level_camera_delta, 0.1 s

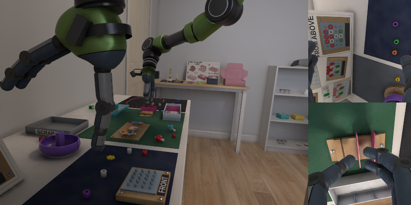R -19 171 940, 1 99 10, 18 -10 98, 12, tips 0 -15 145, 12 14 146, -12 14 146. L -133 72 291, -49 87 11, 85 50 -19, 126, tips 0 75 145, 12 -74 147, -12 -74 147. Base. Camera 233, 1 19 98, 100 -4 0

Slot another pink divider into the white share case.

R500515500500501499501t500500500i500500500m500500500 L500500500500500500500 B500500500
